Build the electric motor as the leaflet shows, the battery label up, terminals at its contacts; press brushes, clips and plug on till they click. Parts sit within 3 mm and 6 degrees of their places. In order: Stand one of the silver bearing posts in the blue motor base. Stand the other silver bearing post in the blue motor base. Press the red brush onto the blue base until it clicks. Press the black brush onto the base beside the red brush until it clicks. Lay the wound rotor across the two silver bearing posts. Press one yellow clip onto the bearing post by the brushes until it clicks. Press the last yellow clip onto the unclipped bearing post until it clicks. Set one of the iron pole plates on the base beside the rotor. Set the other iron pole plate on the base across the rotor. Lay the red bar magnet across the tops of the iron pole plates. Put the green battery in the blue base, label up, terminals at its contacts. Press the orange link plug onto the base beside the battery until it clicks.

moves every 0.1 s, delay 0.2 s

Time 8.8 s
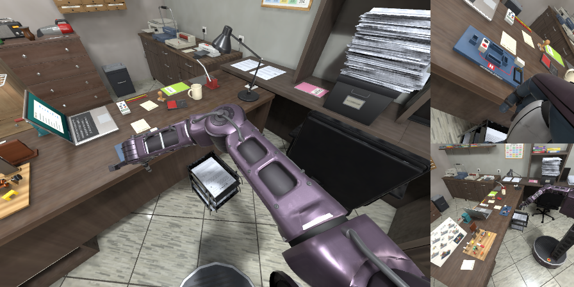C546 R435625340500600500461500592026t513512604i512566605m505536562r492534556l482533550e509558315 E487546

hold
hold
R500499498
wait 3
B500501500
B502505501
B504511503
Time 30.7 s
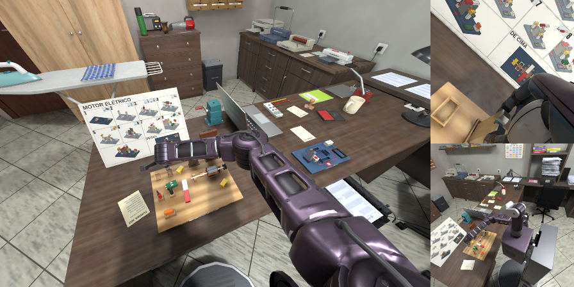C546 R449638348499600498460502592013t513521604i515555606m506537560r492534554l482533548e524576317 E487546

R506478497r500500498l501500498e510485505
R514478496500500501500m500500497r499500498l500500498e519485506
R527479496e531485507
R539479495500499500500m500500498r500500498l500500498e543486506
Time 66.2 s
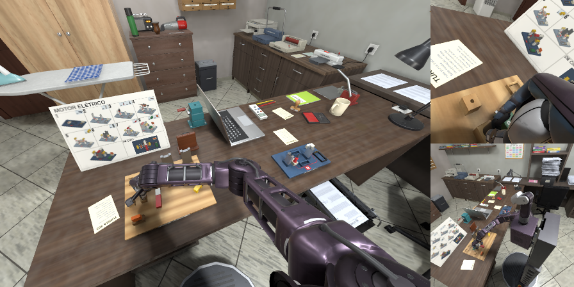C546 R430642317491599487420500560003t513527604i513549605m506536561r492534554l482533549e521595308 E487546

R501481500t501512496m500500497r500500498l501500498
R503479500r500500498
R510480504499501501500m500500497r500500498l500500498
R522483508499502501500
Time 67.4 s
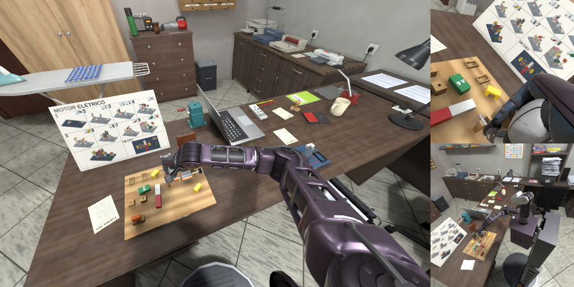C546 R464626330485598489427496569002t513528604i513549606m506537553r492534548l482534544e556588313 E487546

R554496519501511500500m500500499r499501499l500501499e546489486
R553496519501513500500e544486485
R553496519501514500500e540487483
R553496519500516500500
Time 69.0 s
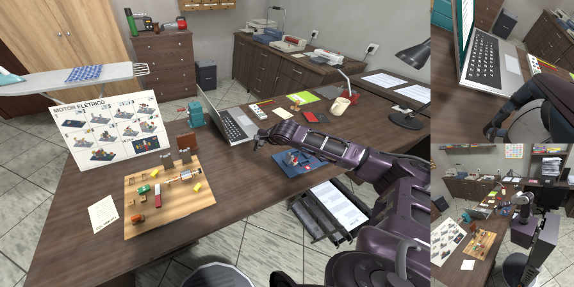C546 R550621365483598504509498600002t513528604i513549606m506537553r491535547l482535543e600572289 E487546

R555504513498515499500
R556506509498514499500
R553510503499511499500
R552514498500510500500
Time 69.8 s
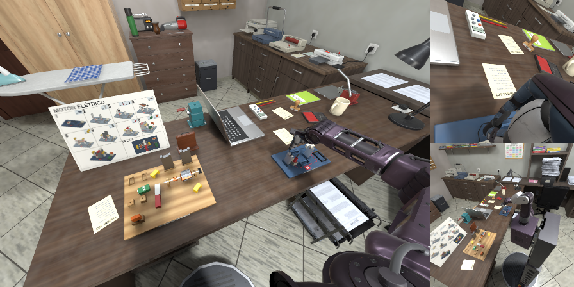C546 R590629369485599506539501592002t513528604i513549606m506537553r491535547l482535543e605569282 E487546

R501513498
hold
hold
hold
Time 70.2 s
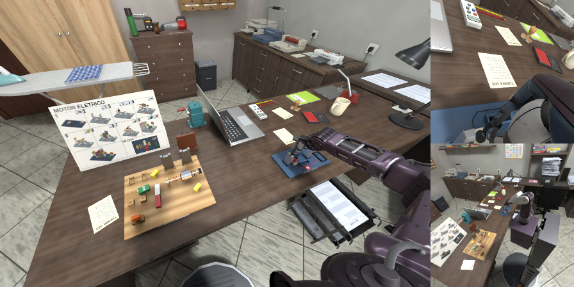C546 R592635368485599506539501592002t513528604i513549606m506537553r491535547l482535543e605571281 E487546

hold
hold
R498499500
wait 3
R499500499501501500500
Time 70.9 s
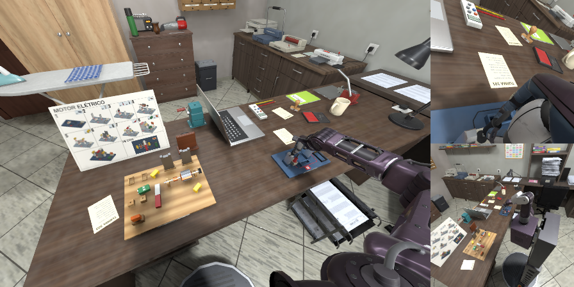C546 R592635368485599506539501592002t513528604i513549606m506537553r491535547l482535543e605571281 E487546

R499502499502501500500
R500504499502500500500
R500505499502500500500
R500505499
R499505499501500500500
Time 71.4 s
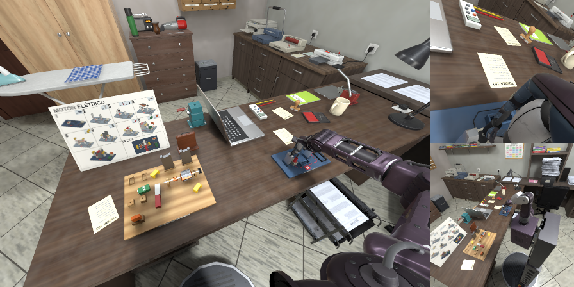C546 R592636368485599508540499592002t513528604i513549606m506537553r491535547l482535543e606571281 E487546

R499505499
R499505499
R499505499t500511497i502487495r500501499
R499505500
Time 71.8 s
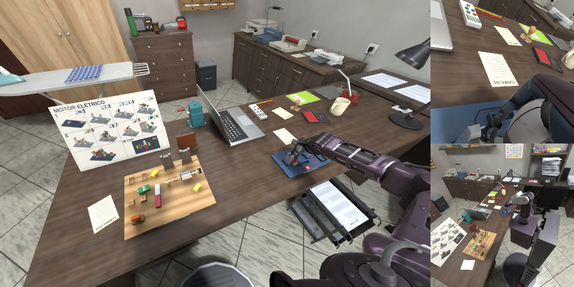C546 R592638368485598509540498592002t513528604i513549606m506537553r491535547l482535543e605572281 E487546

R499504500
hold
R499500499
hold
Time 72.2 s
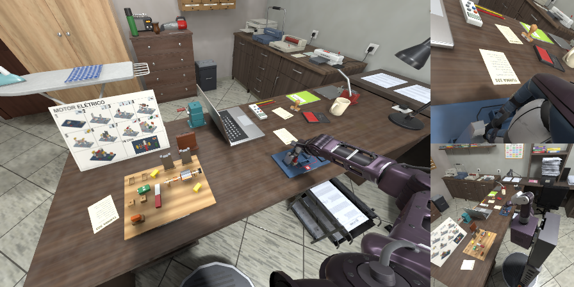C546 R592640368485598509540498592003t512527604i513548605m506537553r491536547l482535543e605573281 E487546

hold
Rt503519493i504481492m500500501r500500501
Rt504528487i506473485
R499501499
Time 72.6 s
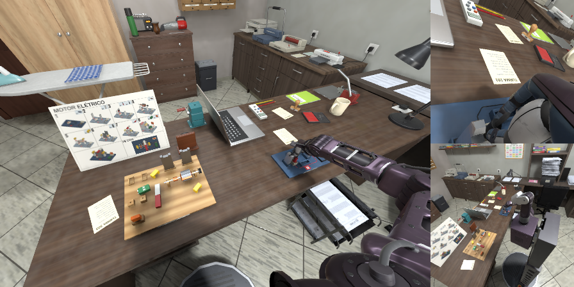C546 R592640368485598509540498592003t512527604i513548605m506537553r491536547l482535543e605573281 E487546

R499504499t504528487i506472485e499498502
R499505499m500500499r500500499
R499506500i506472484
R499509500
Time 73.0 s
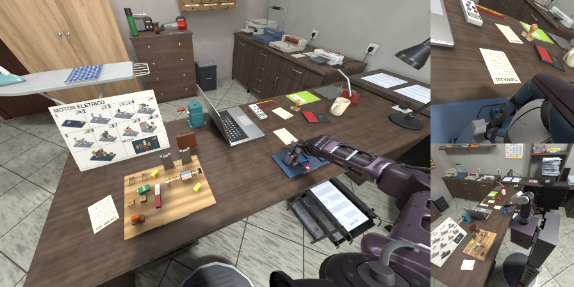C546 R592641368485598509540498592001t512529604i513548605m506537553r491536548l482535543e605573282 E487546

R499510500
R499510499
hold
R498506500
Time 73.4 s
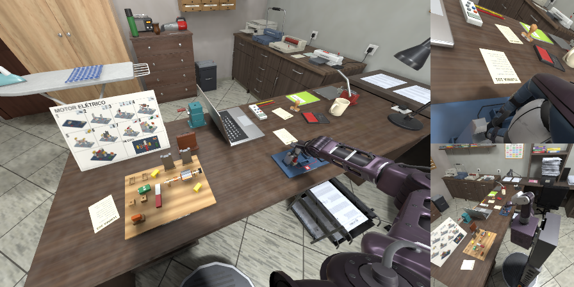C546 R593642369485598510540497592001t512529604i513548605m506537553r491536547l482535543e605573283 E487546

R498502500
R498499500
R498497499
hold
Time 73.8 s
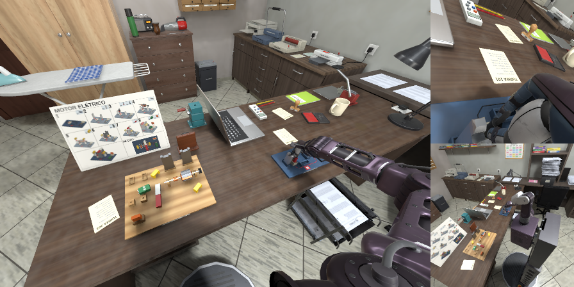C546 R593641369485598509540497592001t512529604i513548605m506537553r491536547l482535543e605573282 E487546

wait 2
R499497499t503515495i503485494
Rt500499500i500499500
R499496500t500498500i499502500
R498495500t500496500i499504500
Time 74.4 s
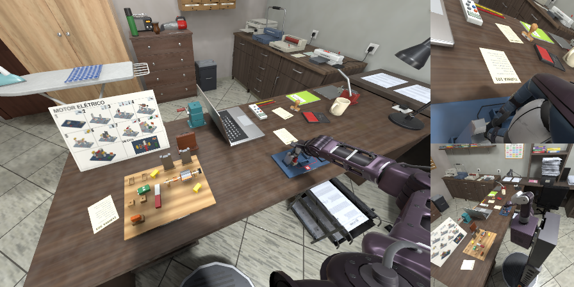C546 R592641368485598509540498592002t512528604i514548606m506537553r491536547l482535543e605572281 E487546

R499489499t500491500i499510499m500500502r500500501l500500501
R499482499t501477499i500523499m500499506r500497503l501498502
R499476499t501476500i500525500m500499504r500498505l500498504
R496475498t501483500i500518500m499500505r500499503l500499503
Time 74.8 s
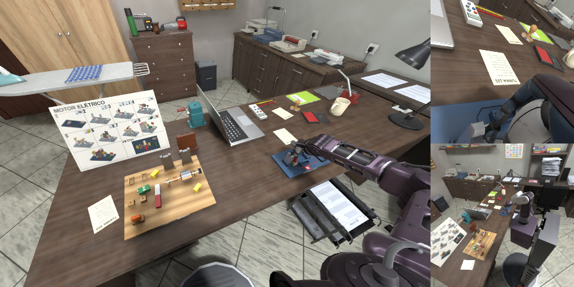C546 R592638368485598509540498592012t512522604i513555605m506537553r492536547l482535543e606571281 E487546

R486482496500498500500m499500505r500500502l500500502
R472490494500497500500r500501503l500501503
R459496492499495499500m500500503
R450496490499493499500r500500503
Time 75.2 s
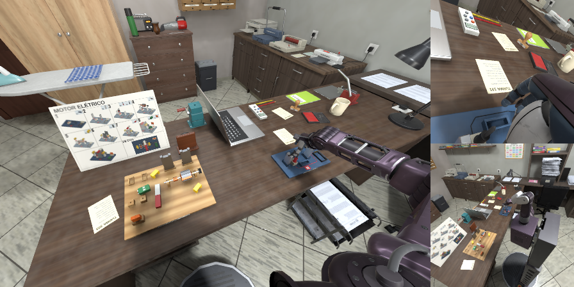C546 R589630367485598509539498592042t513501605i513577605m505536560r492534551l482533547e607568280 E487546

R444496488499491498500r500500502l500500501
R442496487499490498500
R441497488499489498500r500500501l501499501
R441497488499488498500
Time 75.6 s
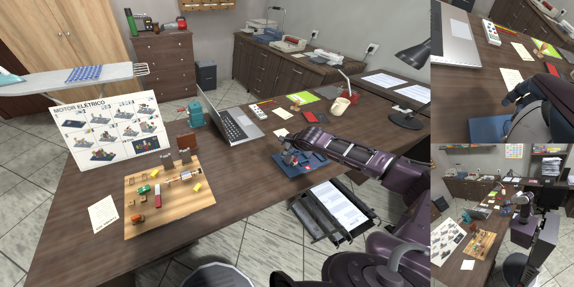C546 R569628363486599507529498596043t513501605i513577605m505537562r492534555l482534549e605571283 E487546

R441497488499488498500e485509519
R442496488499487498500
R442497488499487497500
R442498487499487497500
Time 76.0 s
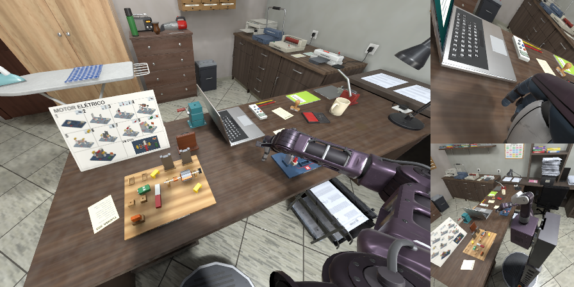C546 R546627358488599504514498599043t513501605i513577605m505537562r492534556l482533550e598575290 E487546

R442498488499487497500
R441498487500486498500
R441498487500487498500e468508524
R442498487500487498500e465498527
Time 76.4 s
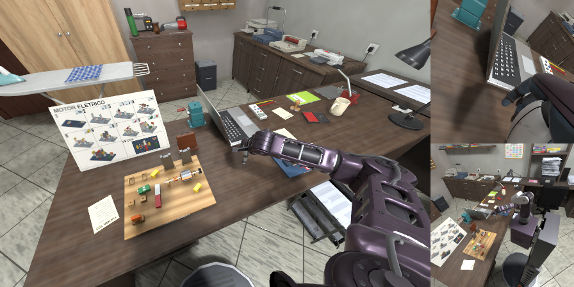C546 R524626353492600501495499600043t513501605i513577605m505537562r492534556l482533550e587581299 E487546

R442498488500488497500e462490529
R442499488500488497500e460484529
R442500487500489498500e456479528
R442501487500490498500e452475526
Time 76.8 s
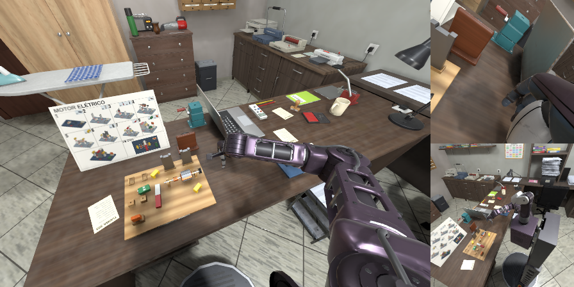C546 R501626348496600500478499598043t513501605i513577605m505537562r492534556l482533550e572579311 E487546

R445502488500491498500e451477521
R449503488501493499500e453487514
R461506490501495499500
R473510493500496500500
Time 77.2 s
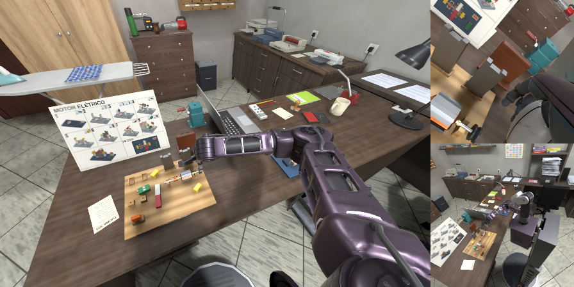C546 R479627343499600500465500594043t513501605i513577605m505537562r492534556l482533550e552570319 E487546

R486514496
R494514498
R499509499
hold
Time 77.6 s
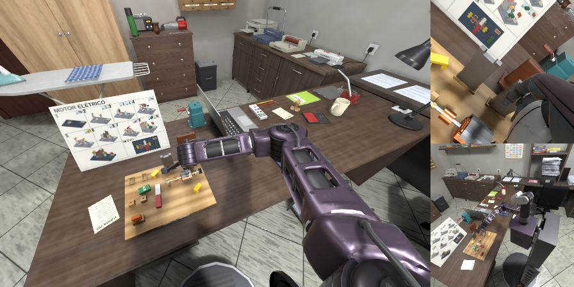C546 R469630341500600500460500592043t513501605i513577605m505537562r492534556l482533550e546573319 E487546

R500500499
hold
hold
hold
hold
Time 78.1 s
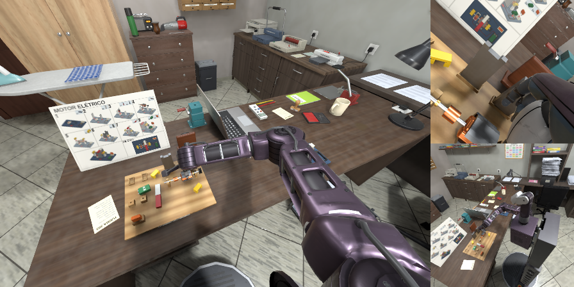C546 R469633341499600500461500592043t513501605i513577605m505537562r492534556l482533550e546574319 E487546

R500500499
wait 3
R499507498501500499500
R500514498
R500520498500500499500
R499521499
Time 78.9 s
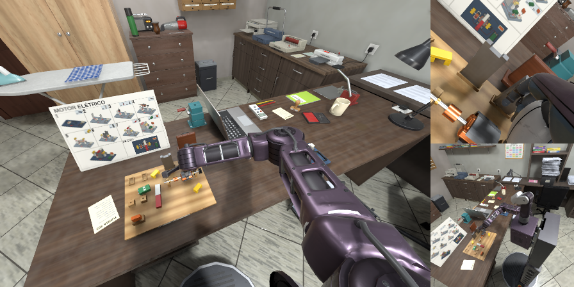C546 R469636341500600500461500592043t513501605i513577605m505537562r492534556l482533550e545576319 E487546

R499520499e495509498
R499516499
R500509499
hold
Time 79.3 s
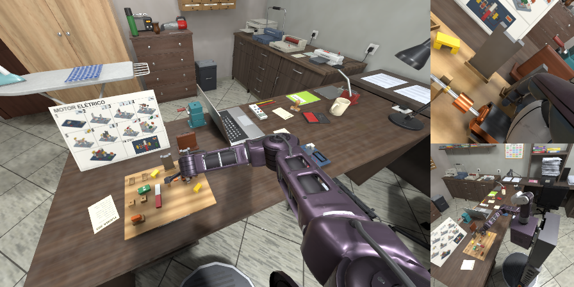C546 R469643341500600500460500592043t513501605i513577605m505537562r492534556l482533550e544580318 E487546

Rm500500501
R499501499
hold
Rt500505500i500495500
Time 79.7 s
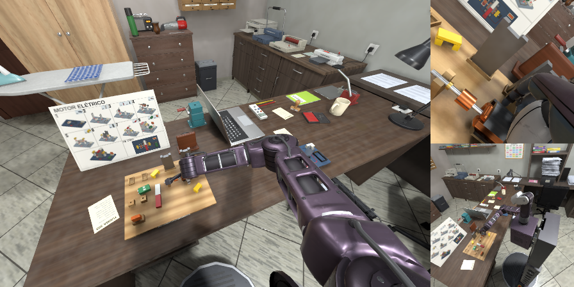C546 R469644341500600500461500592043t513501605i513577605m505536561r492534556l482533550e544580317 E487546

hold
hold
Rt500504500i500495500
Ri500495500
Rt500503500i500495500
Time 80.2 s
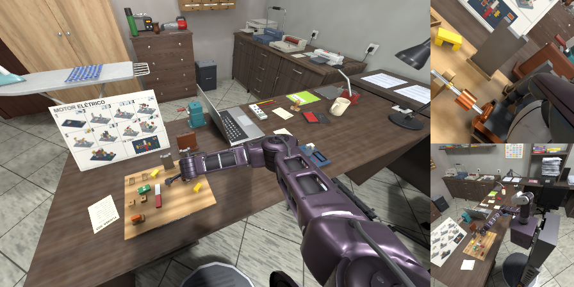C546 R469644341500600500461500592035t513506605i513572605m505536561r492534556l482533550e544580317 E487546

Rt500503500i500495500
Rt500504500i499500500
Rt500504500
Rt500501500i500499500
Rt500511499i501487498m500501500r500500499l500500499
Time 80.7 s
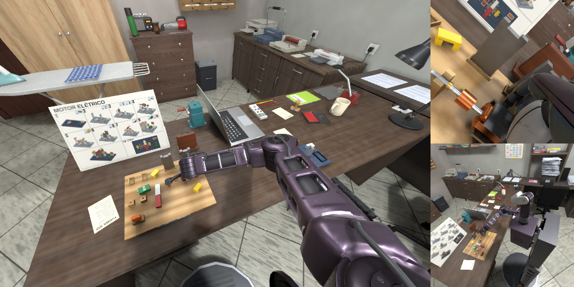C546 R469644341500600500461500592030t513510605i512568606m505536561r492534556l482533550e544580317 E487546

Rt502522496i503476495m500500498r500500497l500500498
Rt502530492i503470491m500500497
Rl501500498
R499495499t502531491i504470491m500500497r500500498l501500498
R500487499t503530492r500500498
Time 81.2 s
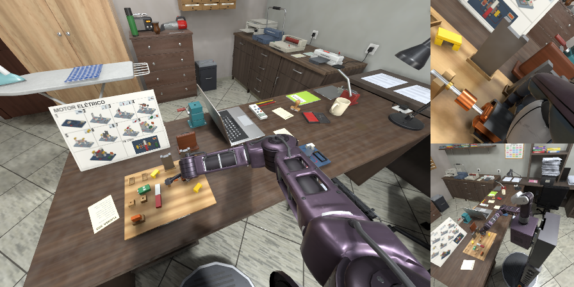C546 R469644341500600500460500592027t512512604i511566605m505537559r492534553l482533548e544580317 E487546

R503477499t502520494i505468490m500500497r500500498l500500498
R509466500r500500498l500500498
R520462503
R535464507t502521494m500500498r500500498l500500498e536474500
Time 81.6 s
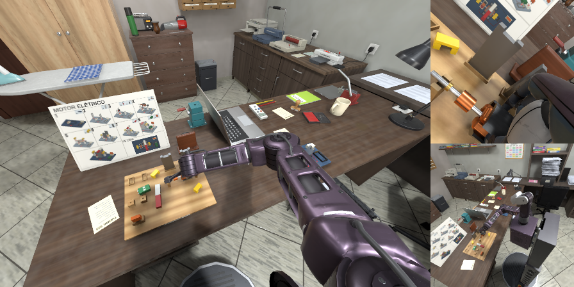C546 R470638341500600500461500592016t513521603i511564605m505537556r492534551l483533546e547576318 E487546

R548471510500501499500e546475495
R554477510e551479489
R557482510m500501499r500501499l500501499e554484483
R556485510e552485479
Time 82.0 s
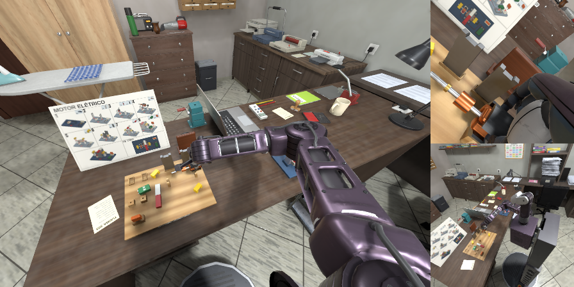C546 R485626344501600500461500592016t513521603i512564605m505537554r492534549l482533544e564567317 E487546

R557488511e548486476
R557490511e545487473
R558491511500501500500r499501499l500501499
R558492511
